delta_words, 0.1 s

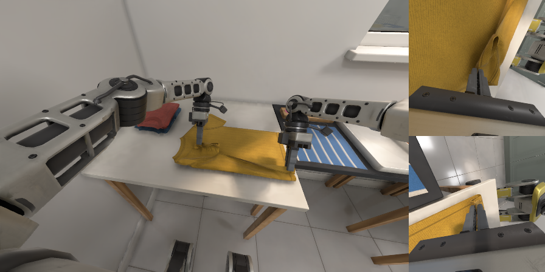R 292 404 258, -10 77 -63, -12 -64 -76, 5. L -20 401 377, -8 85 -52, -13 -52 -84, 3. Base. Camera 439, 0 70 71, 100 0 0

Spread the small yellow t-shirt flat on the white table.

R right 0 open 1 L down 1 away 1 tipaway 0 close 3 B500500500
